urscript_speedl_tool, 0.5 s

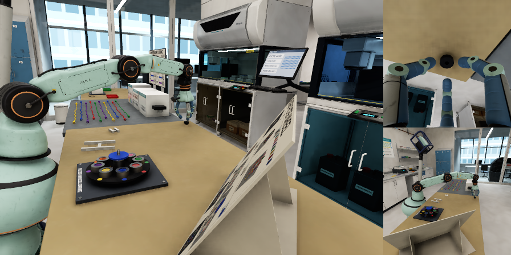R -20 283 1232, 7 100 7, -30 -5 95, 44, tips 0 -31 146, 26 15 146, -25 15 146. Base. Camera 328, 1 27 96, 100 -4 0

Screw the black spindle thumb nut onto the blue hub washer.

speedl(in_tool([0.020, -0.011, 0.050, 0.03, 0.07, -0.02]), a=5)
rq_move(192)
set_thumb([0.000, 0.008, 0.000])
set_index([-0.009, -0.004, 0.000])
set_middle([0.009, -0.004, 0.000])
set_base([0.000, 0.000, 0.000])
